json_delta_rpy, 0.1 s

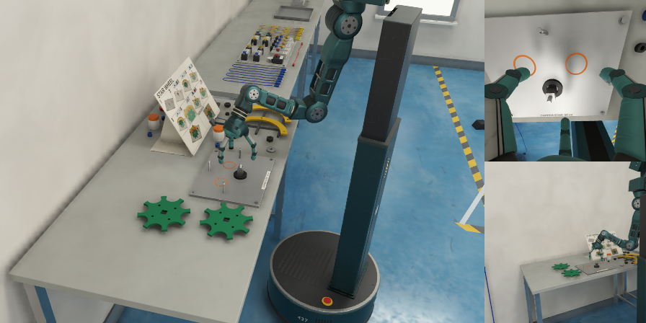R 355 269 89, 0 1 -100, -32 -95 -1, 125, tips 0 -71 153, 62 36 153, -61 35 153. Base. Camera -336 1587 1053, 37 -74 -56, -89 -46 2

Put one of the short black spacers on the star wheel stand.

{"arm": {"position": {"x": 16.2, "y": -13.6, "z": -1.0}, "rotation": {"roll": 0.3, "pitch": 0.0, "yaw": -3.4}, "grip": 0.74, "thumb": {"thumb_x": 0.0, "thumb_y": 2.5, "thumb_z": 0.0}, "index": {"index_x": -2.5, "index_y": -1.4, "index_z": 0.0}, "middle": {"middle_x": 2.1, "middle_y": -1.2, "middle_z": -0.1}}}
